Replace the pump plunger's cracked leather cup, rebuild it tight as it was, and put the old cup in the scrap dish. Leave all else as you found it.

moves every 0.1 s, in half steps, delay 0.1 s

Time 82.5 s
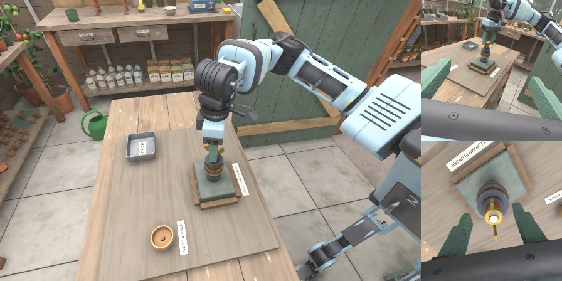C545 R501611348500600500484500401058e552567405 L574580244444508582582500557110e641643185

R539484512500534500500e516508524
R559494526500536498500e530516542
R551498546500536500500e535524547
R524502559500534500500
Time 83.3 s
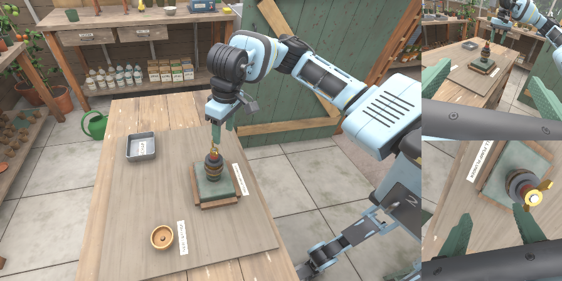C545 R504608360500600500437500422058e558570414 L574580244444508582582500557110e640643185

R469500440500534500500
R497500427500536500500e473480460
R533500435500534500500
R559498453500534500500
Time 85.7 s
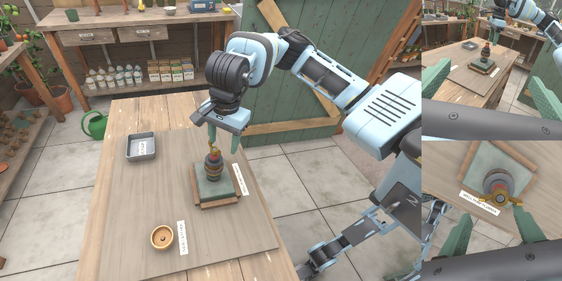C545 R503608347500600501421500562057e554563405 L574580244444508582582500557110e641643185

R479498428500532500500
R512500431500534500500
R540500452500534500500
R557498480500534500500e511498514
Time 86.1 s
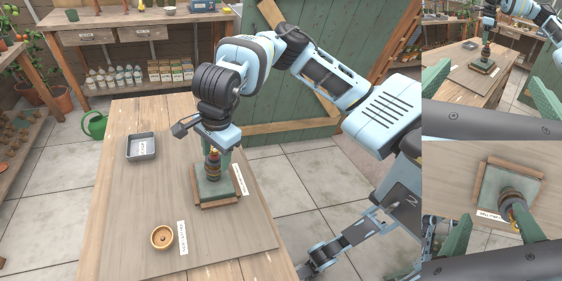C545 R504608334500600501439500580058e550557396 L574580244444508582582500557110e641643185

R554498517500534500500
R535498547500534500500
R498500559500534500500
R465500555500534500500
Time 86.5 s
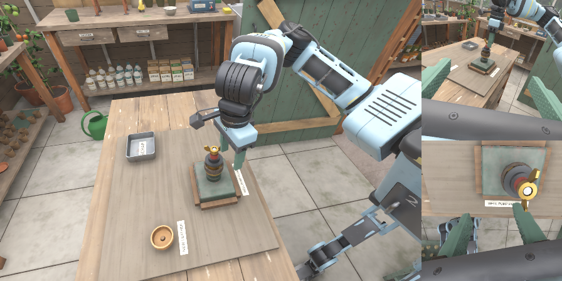C545 R510607341500600500461500592057e555560405 L575580244444508582582500557110e641643185

R437500533500534500500
R424500505500536500500
R432500471502534500500e465486441
R452500444502534500500
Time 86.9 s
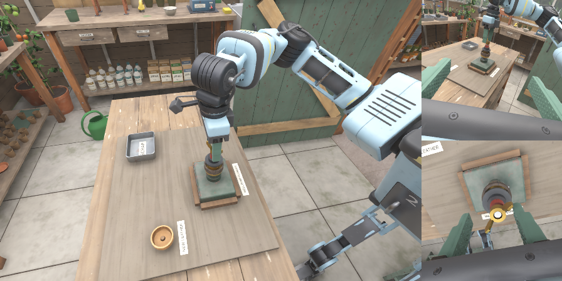C545 R497607343500600501487499599058e551558398 L574580244444508582582500557110e641643185

R489500435500534500500
R522498441500534500500
R547498469500534500500
R557498500500534500500
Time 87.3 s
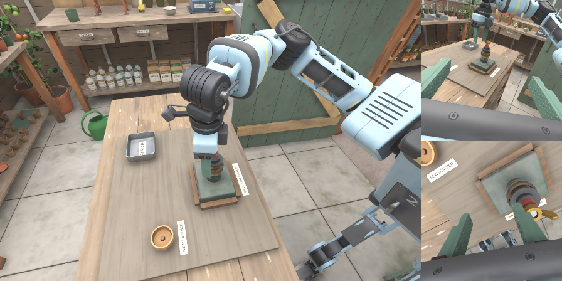C545 R499607332500600501512499599058e549555391 L574580244444508582582500557110e641643185

R543500537500534500500
R521500559500534500500
R485500568500534500500e515522540
R453500557500534500500
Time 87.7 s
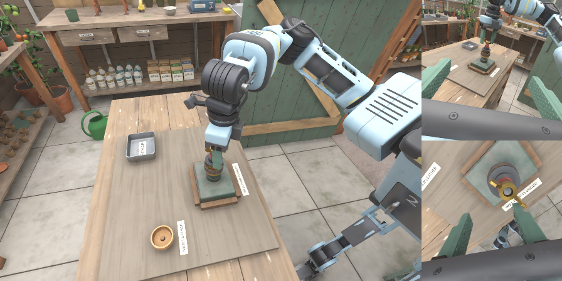C545 R504607342500600500537500593058e554557401 L574580244444508582582500557110e641643185

R434502528500534498500
R439498499500534498500
R493486497502534500500
R550474509502532502500
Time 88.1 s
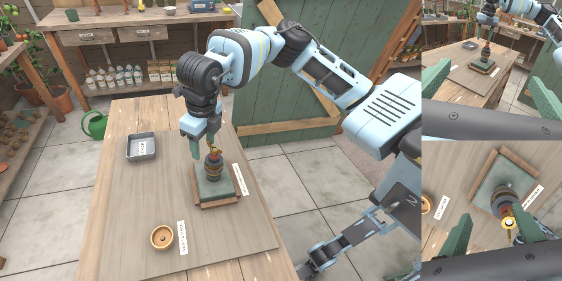C545 R493607345501600500557499582058e551557397 L574581244444508582582500557110e641643185

R553478513500520502500
hold
hold
hold
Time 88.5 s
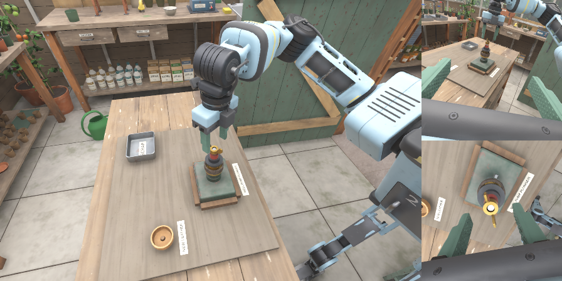C545 R501603347500600501567500574058e555555402 L574580244444508582582500557110e641643185

hold
hold
R502498500
hold
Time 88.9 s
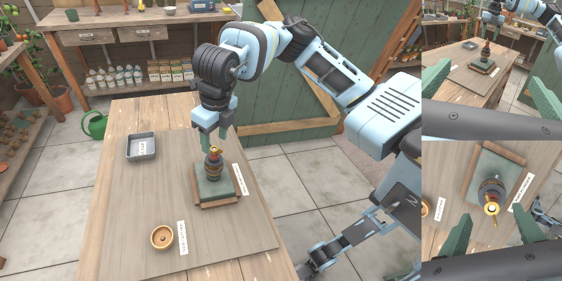C545 R501603347500600501567500575058e555555402 L574580244444508582582500557110e641643185

hold
hold
R500520502500494500492
R500538502498490500486
R500536500498492500500
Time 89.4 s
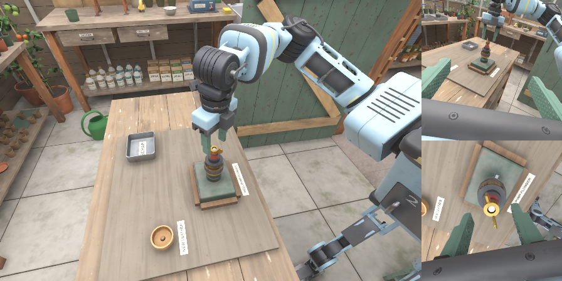C545 R501607347500600500564500577044e555557403 L574580244444508582582500557110e641643185

R500520500
R500508500
hold
hold
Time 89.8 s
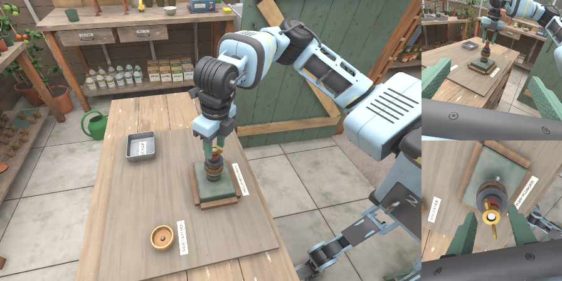C545 R501610347500600500563500578044e555558403 L574580244444508582582500557110e641643185

R500500500500500498460
R500500500500500498460e496506499
R500500500500500500460
hold
hold
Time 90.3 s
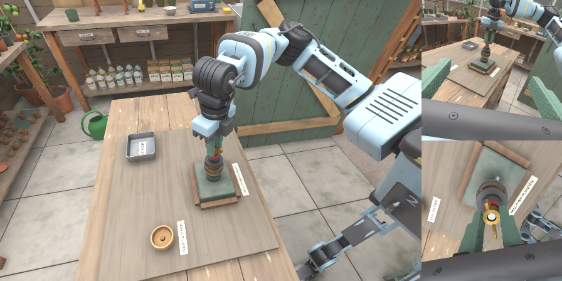C545 R501610347500600500563500578022e554559404 L574580244444508582582500557110e641643185

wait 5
R498502498
hold
hold
hold
R498502500500454502500
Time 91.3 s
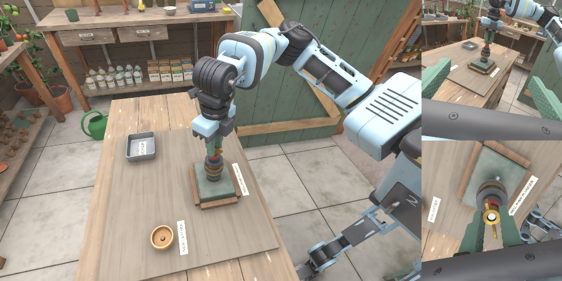C545 R501610347500600500563500578022e554558403 L574580244444508582582500557110e641643185

R498500500500414502500
R498496500498420502500
R498490500498448502500
R498490498500476502500
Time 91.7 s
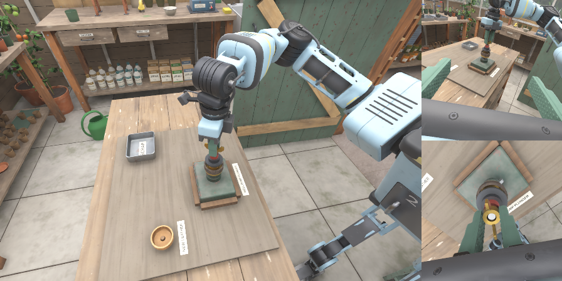C545 R501609347501600500519500598022e554559404 L574580244444508582582500557110e641643185

hold
hold
R498498500498500500500
hold
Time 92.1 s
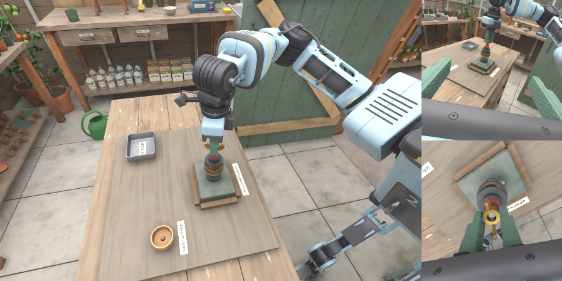C545 R501608347500600501512499599022e554559403 L574580244444508582582500557110e641643185

hold
R498488500e498504500
R496476503
R477470518
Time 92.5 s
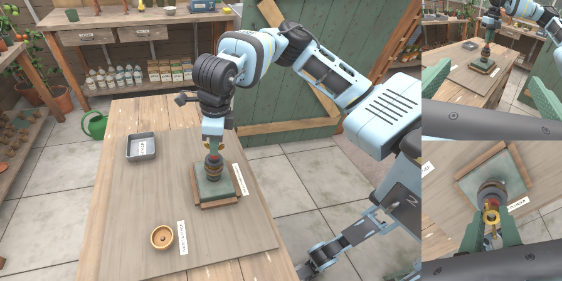C545 R501607347500600500512500599022e554559403 L574580244444508582582500557110e641643185

R456470536
R438482551
R427496561
R422506566
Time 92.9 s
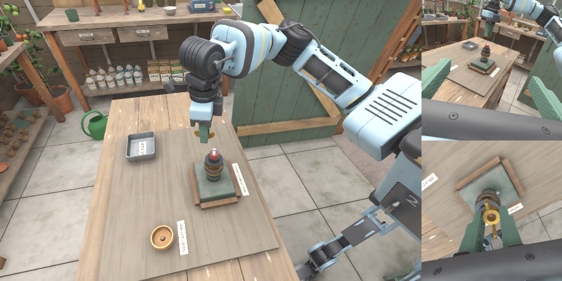C545 R491602356501600500513500599022e552558400 L574580244444508582582500557110e641643185

R422514564
R429534559
R438556551e474536478
R456576536
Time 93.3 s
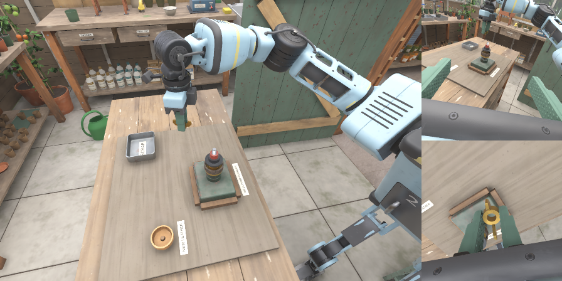C545 R475607369501600500512500599022e546562394 L574580244444508582582500557110e641643185

R472590523500500502500
R486596513
R495598505
R500600500
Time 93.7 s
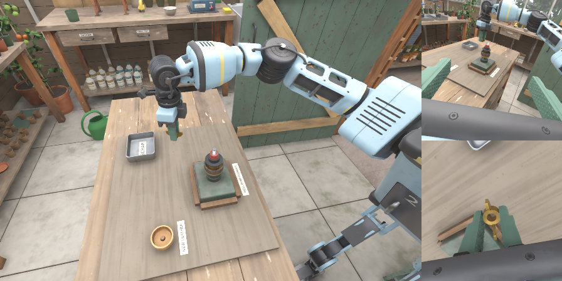C545 R470623373500600500512500599022e544568394 L574580244444508582582500557110e641643185

R500596500
R502580500
R502560500
R500536500
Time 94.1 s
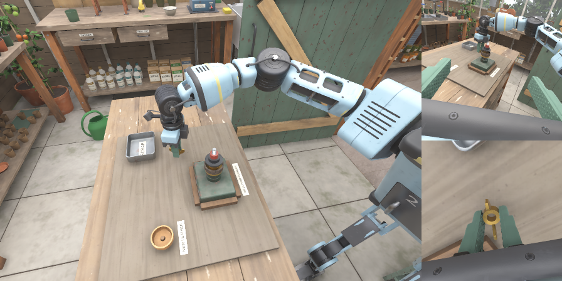C545 R470645374500600500512500599022e543576395 L574580244444508582582500557110e641643185

R500520500e496514501
R500510498
R500508500
R500508500
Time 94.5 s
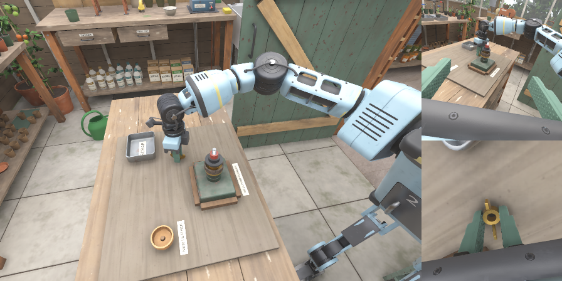C545 R470649373500600500512500599022e542578395 L574580244444508582582500557110e641643185

hold
hold
R500508500500500500524
hold
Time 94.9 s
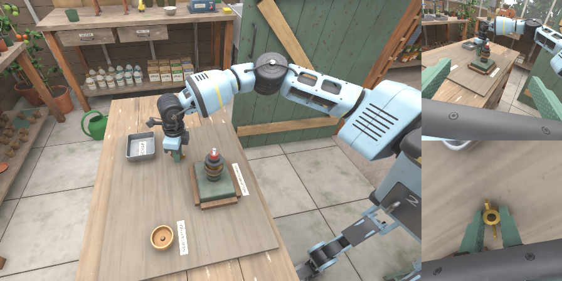C545 R470649373500600500512500599024e542578395 L575580244444508582582500557110e641643185

hold
hold
hold
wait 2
R501500508
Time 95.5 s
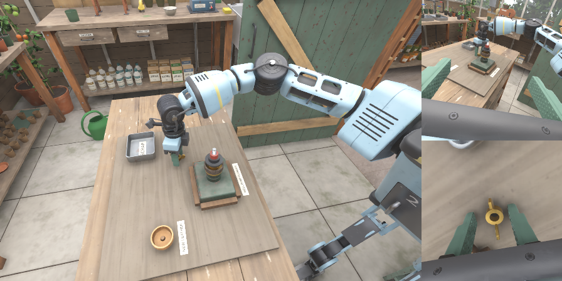C545 R469649372499600500511500599045e542578395 L574580244444508582582500557110e641643185

R503490508
R507472503
R512456498500500500510
R533442494499498506500
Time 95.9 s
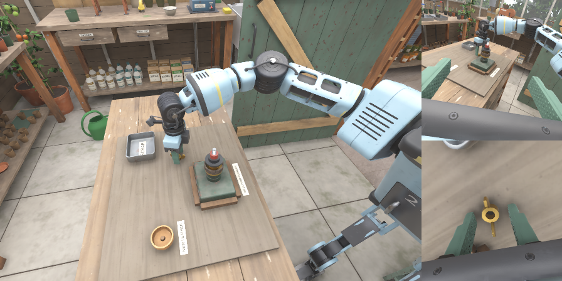C545 R470646374500600500512500599046e544575397 L574580244444508582582500557110e641643185

R556436492500494514500
R568430492501494518500
R569428490501494518500e564508576
R571428490501494518500e561522569
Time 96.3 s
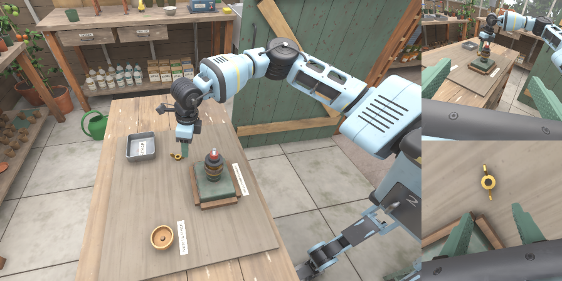C545 R482631372489599500508501600056e557573413 L574580244444508582582500557110e641643185

R569428490501494518500
R568430482500494522500
R566434472501492526500
R558448457501492528500
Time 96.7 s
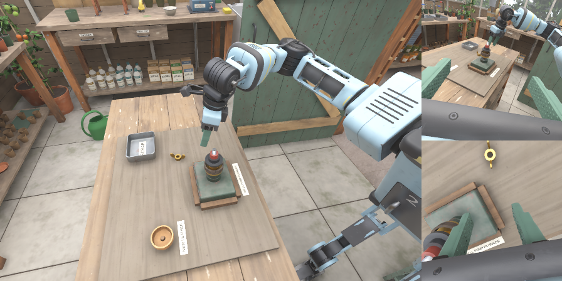C545 R497616369473596499503502600056e567578423 L574580244444508582582500557110e641643185

R545460445502492532500
R531474434500490533500
R522486429500490533500
R514494439501492526500
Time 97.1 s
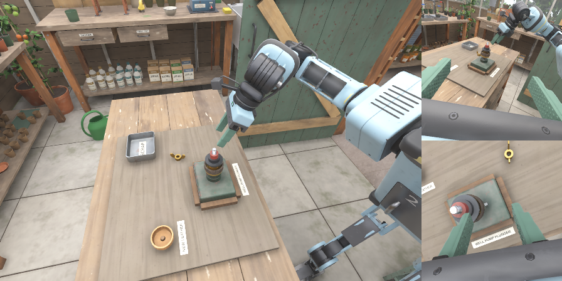C545 R505609358453588498497501600056e569579425 L574580244444508582582500557110e641643185

R508500454500494520500
R502500475500496510500
R501500492
hold
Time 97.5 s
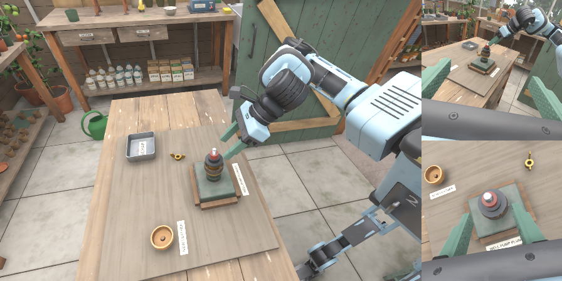C545 R507608348440580495492500600056e567575422 L574580244444508582582500557110e641643185

hold
R488512500500500500500
R473524499
R465534498
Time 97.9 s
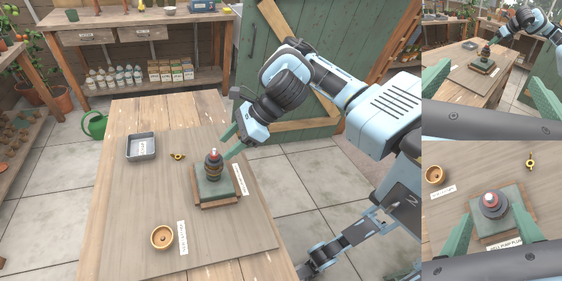C545 R506610347440580495492500600056e566575422 L574580244444508582582500557110e641643185

R463536498
R473526499
R486514498
R494506499
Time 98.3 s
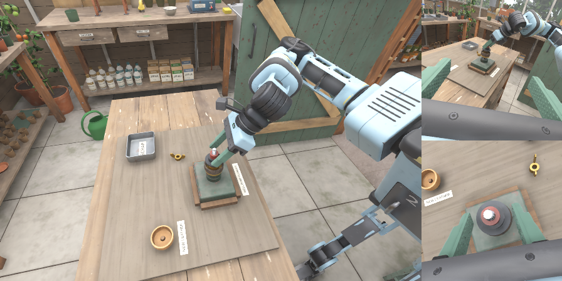C545 R499616347440580495492500600056e564575420 L574580244444508582582500557110e641643185

hold
hold
R500500500500500502460
R500500500500500500460
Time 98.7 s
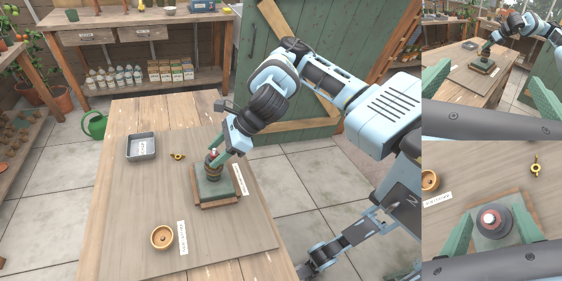C545 R499616347440580495492500600055e564575420 L574580244444508582582500557110e641643185

R500500500500500500460
R500498500500500500460
hold
hold
hold
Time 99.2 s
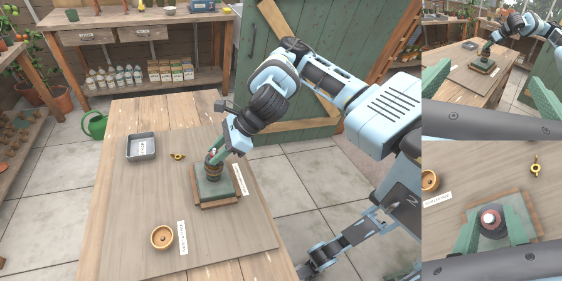C545 R499616347440580495492500600033e564575420 L574580244444508582582500557110e641643185

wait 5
R500490500
R500482500
R502468500
R502456500
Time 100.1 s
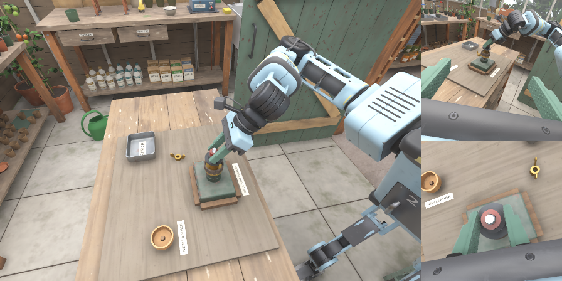C545 R499613347440580495492500600033e564574420 L574580244444508582582500557110e641643185

R500444500
R499440496e497484492
R499448472500498500500
R496464444500494500500
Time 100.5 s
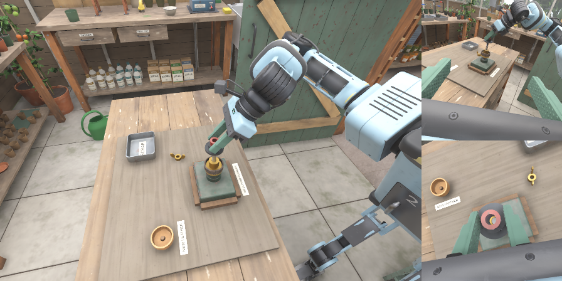C545 R499601345440580495491500600033e563569418 L574580244444508582582500557110e640643185

R492480422500490502500
R491494414500490500500
R492506410500488500500
R493514412498488500500
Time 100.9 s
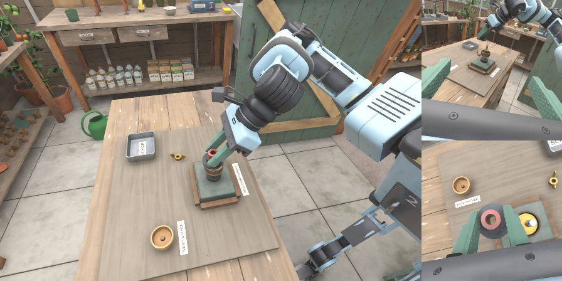C545 R497599327441580491484499599033e556558405 L574580244444508582582500557110e640643185

R495532424498488500500
R495550438500488500500e468504457
R496564456500490500500
R497570472498490500500
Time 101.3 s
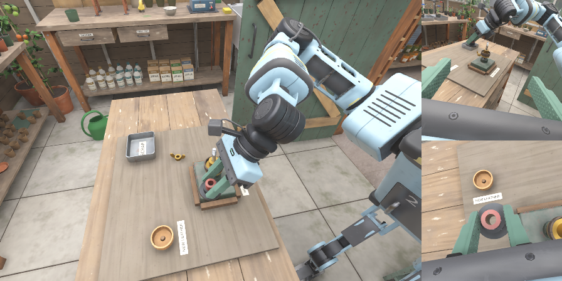C545 R496609313442580486476500597033e549557395 L574580244444508582582500557110e641643185

R500574486498492500500
R501576494500492500500
R502576498500492500500
R500574498500492500500
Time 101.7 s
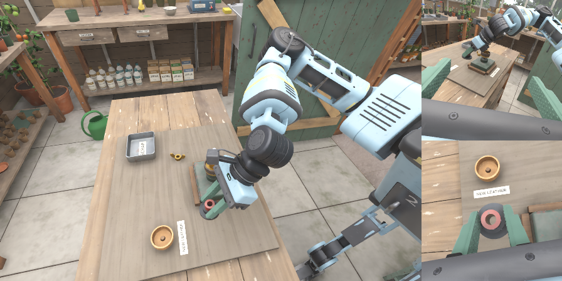C545 R495626310443580482469500595033e546562393 L574580244444508582582500557110e641643185

R500574500500494500500
R500572500500494500500e485538495
R502560500500494500500
R500546500
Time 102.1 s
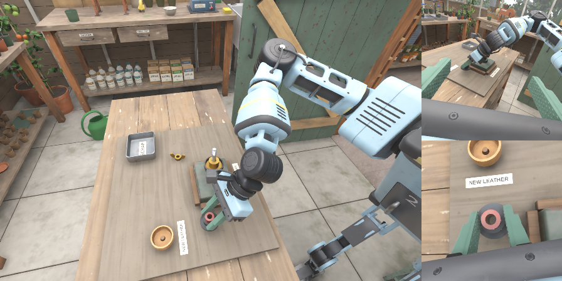C545 R496641310444580479465500594033e543569392 L574580244444508582582500557110e641643185

R500528502
R500516500
R500508500
R500506500
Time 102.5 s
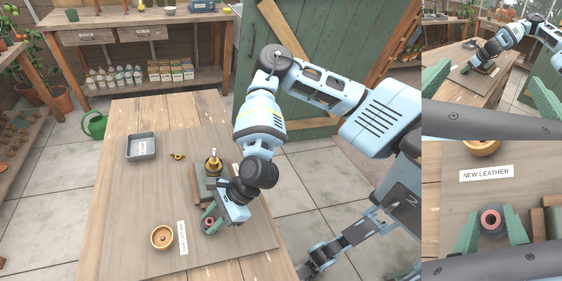C545 R495646310444580479464500593033e542571392 L574580244444508582582500557110e641643185

hold
R502500500
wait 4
R500500500
R500502500
hold
hold
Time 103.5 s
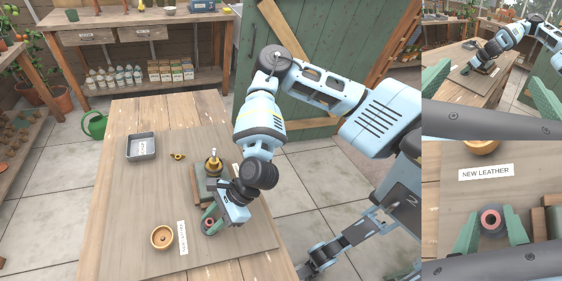C545 R496647310444580479464500593033e542571391 L574580244444508582582500557110e641643185

R500502500500500500517
hold
hold
hold
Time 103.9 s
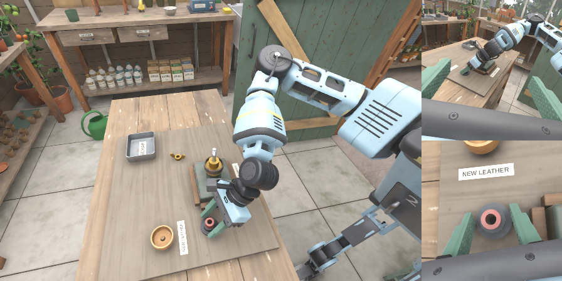C545 R496647310444580479464500593050e542571391 L574580244444508582582500557110e641643185

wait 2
R500494502
R502486502
R506470501
R509454503500500500503
R520434509500504500500
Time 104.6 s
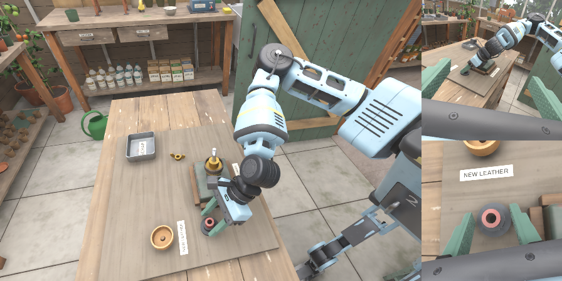C545 R496642310444580479464500593050e544569393 L574580244444508582582500557110e641643185

R529420513500510500500
R534412520500514500500
R533414529500514502500
R528424546500514502500
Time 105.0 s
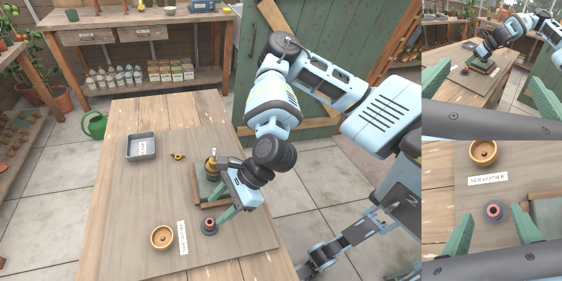C545 R502625314442579483472500596053e550562399 L574580244444508582582500557110e641643185

R524438565500516500500
R516458582500518500500
R510478592500516500500
R504494595500514500500
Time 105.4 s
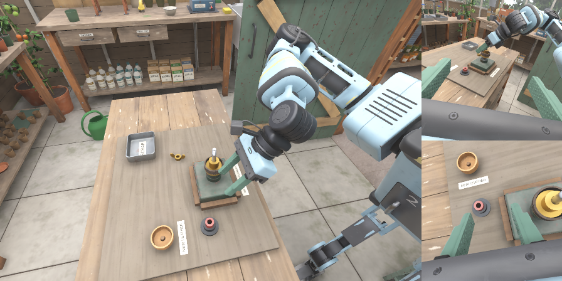C545 R507613329439579490483500599053e559565413 L574580244444508582582500557110e641643185

R500502591500512502500
R498504571502510502500
R500502547502506500500
R500500520
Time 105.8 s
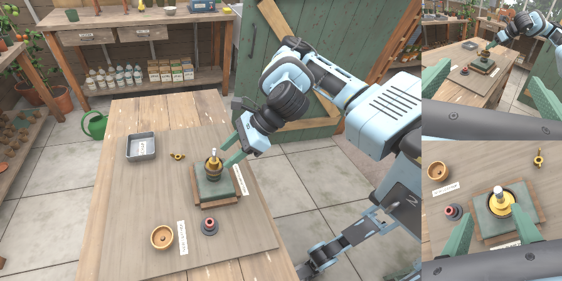C545 R507613346438579494491500600053e567577423 L574580244444508582582500557110e641643185

R499502506500502500500
hold
R500500498
R498502498
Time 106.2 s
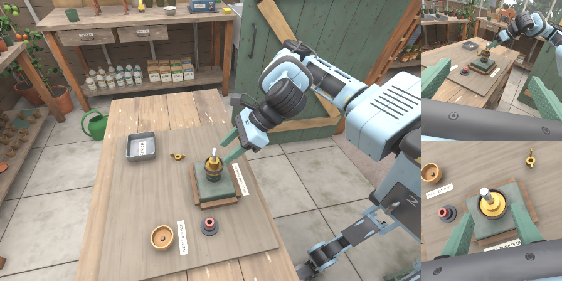C545 R507613348439579495492500600053e567578423 L574580244444508582582500557110e641643185

R487510498
R475522498
R467532496
R463534496e486498488
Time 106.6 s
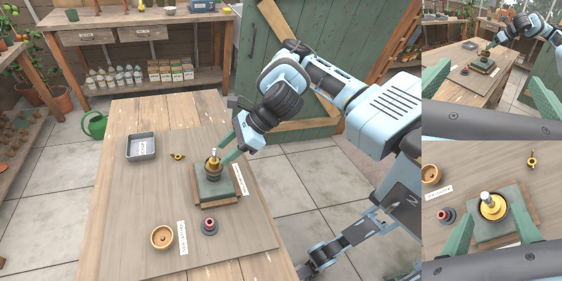C545 R504616348439579495492500600053e566577422 L574580244444508582582500557110e641643185

R473526497e488500490
R486514498e493502493
R494506499
hold
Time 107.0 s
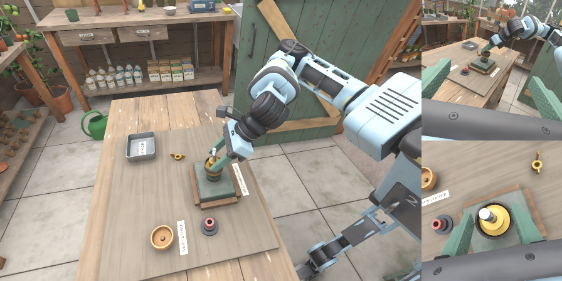C545 R499621347439579495492500600053e564577421 L574580244444508582582500557110e641643185

hold
R502500500500500500460
R502500500500500500460
R500498500500500500460
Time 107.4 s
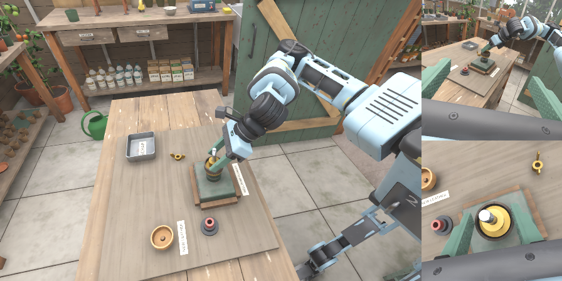C545 R499621347439579495492500600040e564577421 L574580244444508582582500557110e641643185

R500500500500500500467
hold
hold
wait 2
R500482500
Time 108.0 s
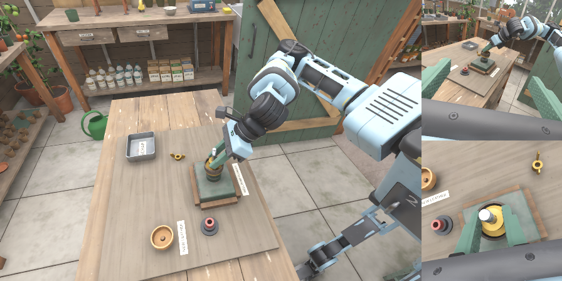C545 R499621347438579495492500600029e564577421 L574580244444508582582500557110e641643185

R500464500
R500442500
R500426500
R500418500
